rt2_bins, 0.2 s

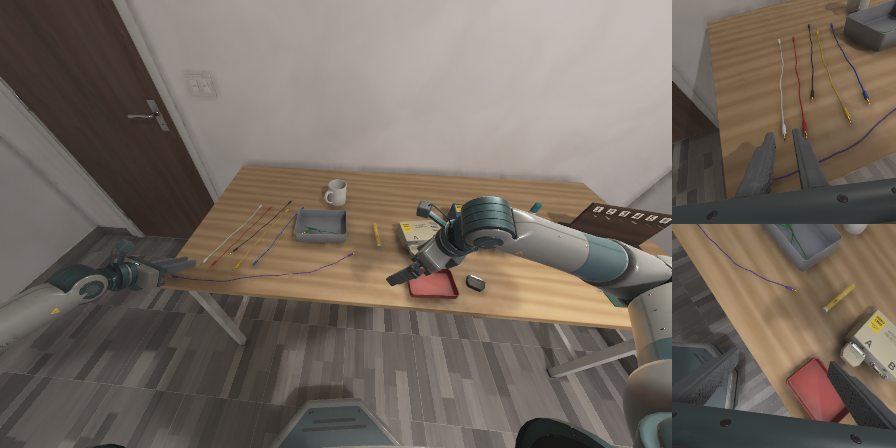R 471 -211 170, 32 20 -92, 64 -76 6, 128. L 586 466 60, 68 -29 -67, -39 -92 0, 25. Base. Camera 135 -3 672, 70 -3 -71, -4 -100 0

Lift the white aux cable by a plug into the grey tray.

0 128 128 128 128 128 128 0 145 121 114 128 126 126 204 128 128 128
